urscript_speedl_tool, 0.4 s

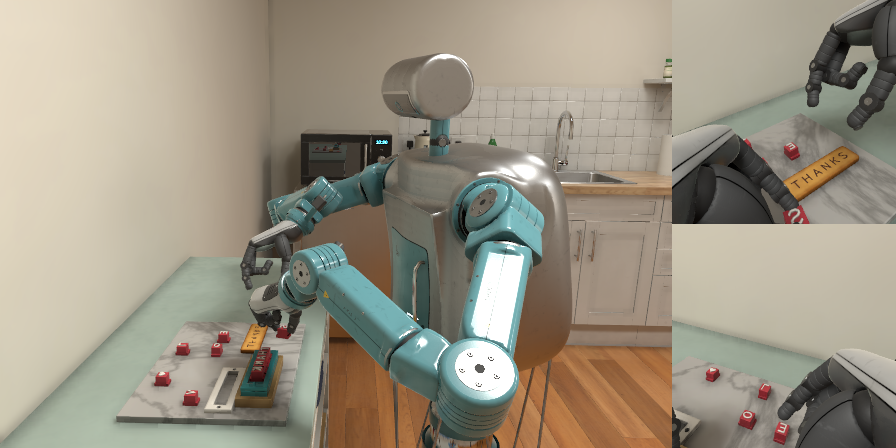R -137 360 1016, -2 82 -57, -100 0 3, 29, tips 15 16 124, 15 77 125, 6 43 74. L -95 408 921, 13 85 52, 97 0 -26, 6, tips 15 -30 124, 16 -58 126, 7 -44 66. Base. Camera 490, 0 23 97, 100 -1 0

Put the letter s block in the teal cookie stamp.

speedl(in_tool([0.000, 0.000, 0.000, 0.00, 0.00, 0.00]), a=5) # right
rq_move(178) # right
set_thumb([0.000, 0.000, 0.000]) # right
set_index([0.000, 0.000, 0.000]) # right
set_middle([0.000, 0.000, 0.000]) # right
speedl(in_tool([-0.164, -0.001, -0.124, 0.23, 0.00, -0.35]), a=5) # left
rq_move(255) # left
set_thumb([0.000, 0.000, 0.000]) # left
set_index([0.000, 0.000, 0.000]) # left
set_middle([0.000, -0.003, -0.003]) # left
set_base([0.000, 0.000, 0.000])
